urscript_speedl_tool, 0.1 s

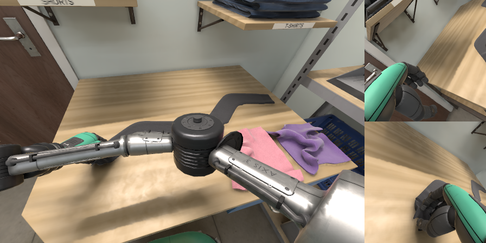R -260 409 222, 4 99 10, 32 -11 94, 16, tips 15 30 124, 21 61 125, 4 62 126, -13 62 122, -28 63 110. L -495 249 225, 10 96 25, -35 26 -90, 51, tips 15 -14 125, 21 -80 126, 4 -80 126, -13 -80 122, -28 -82 110. Base. Head -12 36. Camera 1232, 3 73 68, 100 -4 0

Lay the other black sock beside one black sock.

speedl(in_tool([0.001, 0.001, -0.003, 0.00, 0.00, 0.00]), a=5) # right
rq_move(208) # right
set_thumb([0.001, -0.014, -0.001]) # right
set_index([-0.005, 0.025, -0.002]) # right
set_middle([0.000, 0.020, 0.000]) # right
set_ring([0.000, 0.023, 0.000]) # right
set_little([0.000, 0.022, 0.000]) # right
speedl(in_tool([0.000, 0.000, 0.000, 0.00, 0.00, 0.00]), a=5) # left
rq_move(119) # left
set_thumb([0.000, 0.000, 0.000]) # left
set_index([0.000, 0.000, 0.000]) # left
set_middle([0.000, 0.000, 0.000]) # left
set_ring([0.000, 0.000, 0.000]) # left
set_little([0.000, 0.000, 0.000]) # left
set_base([0.000, 0.000, 0.00])
set_head([0.00, 0.00])
